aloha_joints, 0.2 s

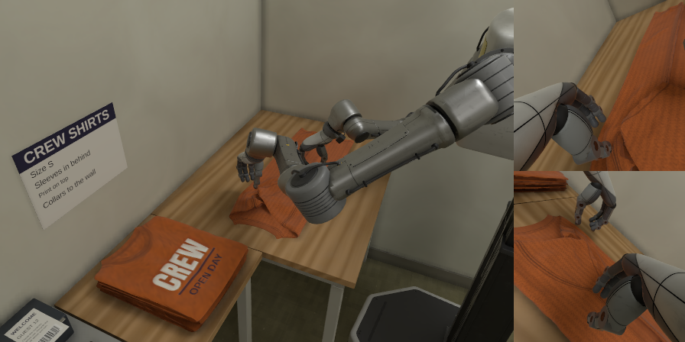R joints 23 12 -52 105 4 -86 45, 532 5 96, -11 -3 -99, 95 28 -12, 32, tips 15 26 134, 25 75 135, 6 75 135, -12 76 131. L joints 41 42 -61 91 41 -47 28, 677 170 87, -4 1 -100, -84 53 4, 32, tips 15 -26 134, 25 -75 135, 6 -75 136, -11 -75 132. Torso joints 855. Base. Camera 85 1054 854, 45 -69 -56, -84 -54 0
[0.708, 0.727, -1.057, 1.593, 0.717, -0.828, 0.485, 0.31, 0.015, -0.026, 0.134, 0.025, -0.075, 0.135, 0.006, -0.075, 0.136, -0.011, -0.075, 0.132, 0.400, 0.214, -0.904, 1.833, 0.078, -1.493, 0.785, 0.31, 0.015, 0.026, 0.134, 0.025, 0.075, 0.135, 0.006, 0.075, 0.135, -0.012, 0.076, 0.131, 0.855, 0.000, 0.000, 0.000]

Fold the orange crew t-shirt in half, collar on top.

[0.694, 0.779, -1.056, 1.600, 0.760, -0.762, 0.414, 0.31, 0.014, -0.026, 0.134, 0.025, -0.075, 0.135, 0.006, -0.075, 0.135, -0.011, -0.075, 0.132, 0.474, 0.191, -1.034, 1.788, 0.073, -1.478, 0.918, 0.31, 0.014, 0.026, 0.134, 0.025, 0.074, 0.135, 0.007, 0.076, 0.135, -0.012, 0.075, 0.131, 0.856, 0.000, 0.000, 0.000]
